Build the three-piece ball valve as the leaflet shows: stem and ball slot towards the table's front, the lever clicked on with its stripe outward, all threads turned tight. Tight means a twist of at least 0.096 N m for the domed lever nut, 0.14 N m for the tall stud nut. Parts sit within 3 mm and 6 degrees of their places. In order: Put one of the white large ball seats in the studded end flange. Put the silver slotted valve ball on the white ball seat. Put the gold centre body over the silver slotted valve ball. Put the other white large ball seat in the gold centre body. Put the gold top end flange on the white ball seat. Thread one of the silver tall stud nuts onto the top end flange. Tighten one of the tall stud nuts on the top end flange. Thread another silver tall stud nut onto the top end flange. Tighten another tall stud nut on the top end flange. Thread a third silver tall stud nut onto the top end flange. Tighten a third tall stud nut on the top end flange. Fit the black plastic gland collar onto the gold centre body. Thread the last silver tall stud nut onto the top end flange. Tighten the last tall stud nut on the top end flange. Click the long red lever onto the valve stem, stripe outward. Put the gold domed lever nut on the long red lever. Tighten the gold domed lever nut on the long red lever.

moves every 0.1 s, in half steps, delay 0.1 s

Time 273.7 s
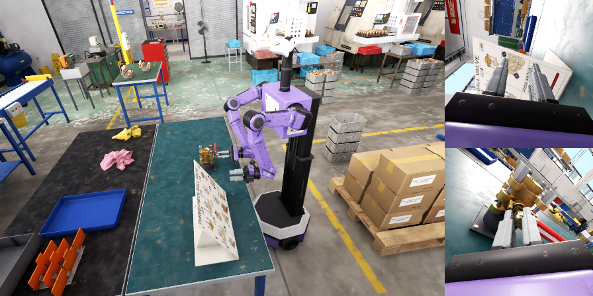C534 R481720562400500492494439579016e507660617 L500714501400500493500600499036e533633508

R500504497351500487500e487554550
R500504497350500486500
R500504497350498486500
R500504497349498487500e500558550
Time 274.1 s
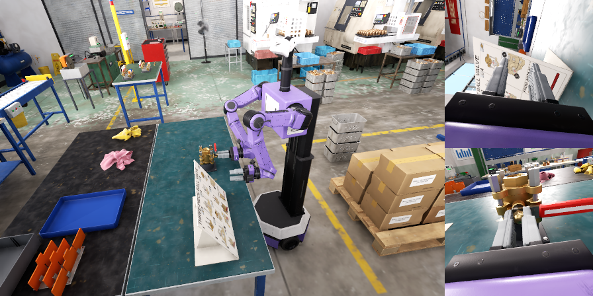C534 R481720562400500492493516598016e505668625 L500714501400500493500600499036e533633508

R500504497350498486500
R500504497350500486500
R501504496354500487500
R501504496377500489500
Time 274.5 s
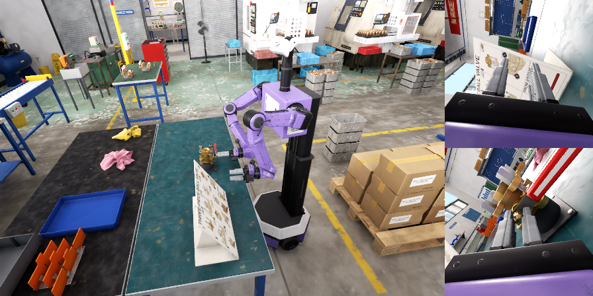C534 R481721562400500492495584554016e506677632 L500714501400500493500600499036e533633508

R501502496406500491500
R501502496444500495500
hold
hold
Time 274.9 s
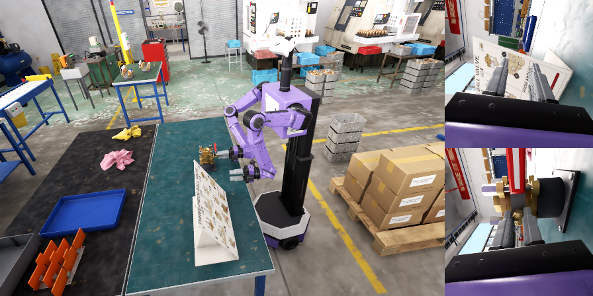C534 R481721562400500492499600509018e507681635 L500714501400500493500600500036e533633508

hold
hold
hold
R500502500497498500511
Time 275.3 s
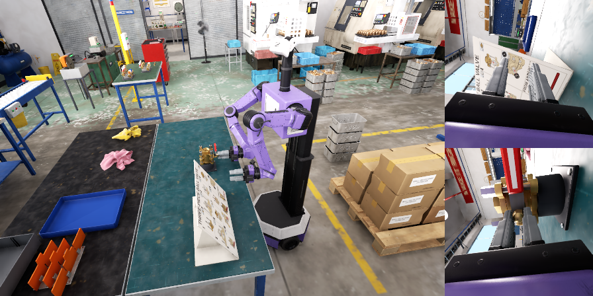C534 R481721562400500492499600506018e507681635 L500714501400500493500600500036e533633508

hold
R500500500498500499500
R507500500498500499500
R519498502
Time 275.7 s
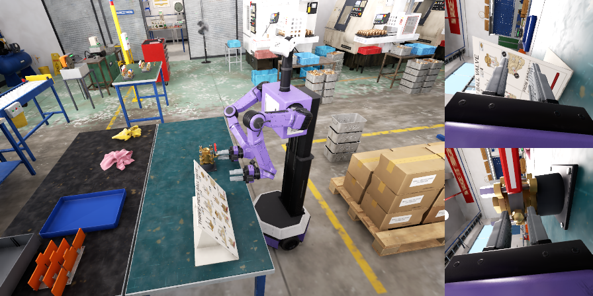C534 R481721562400500492500600505029e507681635 L500714501400500493500600500036e533633508

R535500504
R547496508
R544484518
R532468534
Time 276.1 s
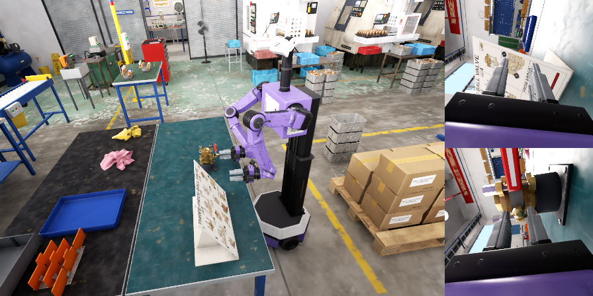C534 R486721563400501491500600505029e509685637 L500714501400500493500600500036e533633508

R506444558
R483422575
R467404588
R460392595500502503540
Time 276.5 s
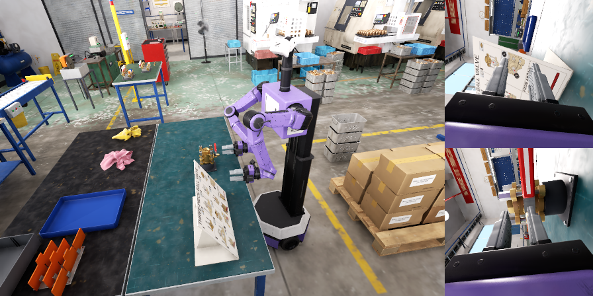C534 R488712571400501491500600505029e505682649 L500714501400500493500600500036e533633508

R461386596500502503540
R461382596500502503537
R463382595e486402610
R459384592e496392610
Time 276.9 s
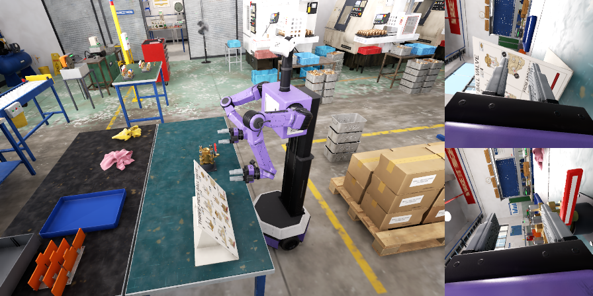C534 R482694587400500491500600505071e501667666 L500714501400500493500600500036e533633508

R460400585
R460420572
R472450549
hold
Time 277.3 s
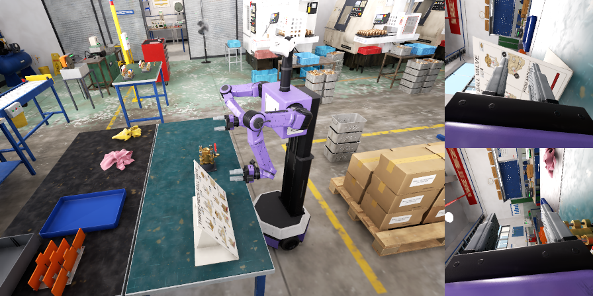C534 R475679600400500491499600505071e502651680 L500714501400500493500600500036e533633508

hold
hold
hold
hold
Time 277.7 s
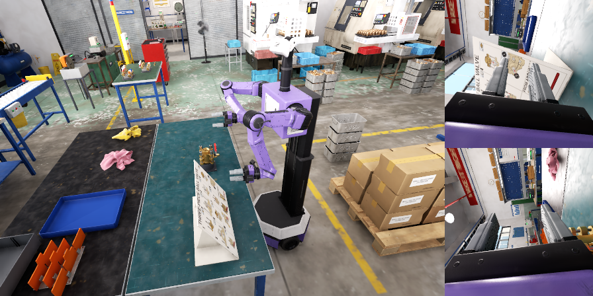C534 R474677602400500492499600505071e503650682 L500714501400500493500600500036e533633508

hold
hold
hold
hold
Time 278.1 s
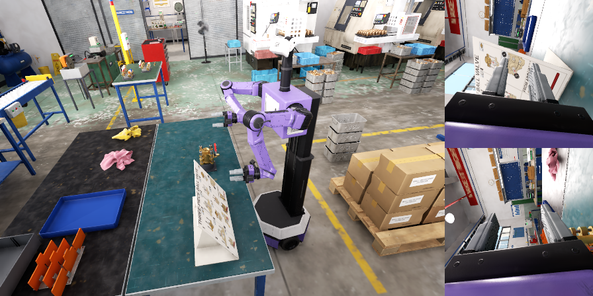C534 R474677602400500492499600505071e502650682 L500714501400500493500600500036e533633508

hold
hold
